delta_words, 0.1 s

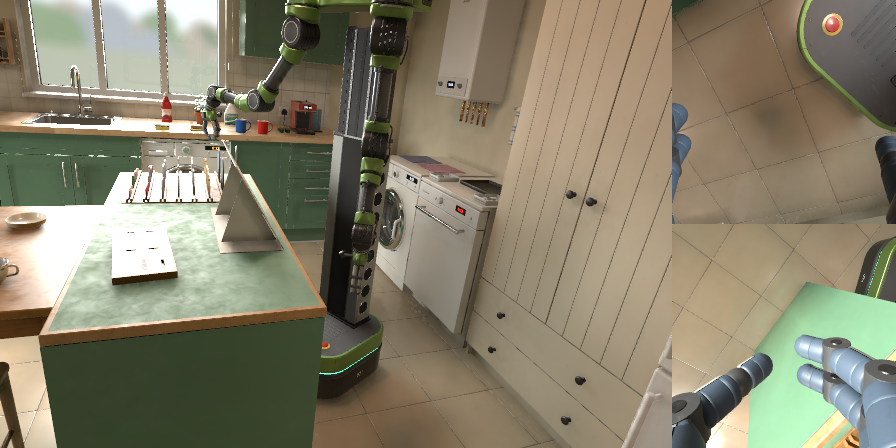R -629 407 2291, 12 99 -6, 87 -14 -47, 16, tips 0 -17 145, 12 16 147, -12 16 147. L 161 797 1515, -1 100 -10, 15 10 98, 126, tips 0 75 145, 12 -74 147, -12 -74 147. Base. Camera 1427, 3 34 94, 100 -9 0

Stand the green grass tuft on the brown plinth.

R right 0 close 1t500500500i500500499m500500499 L right 0 B499499508
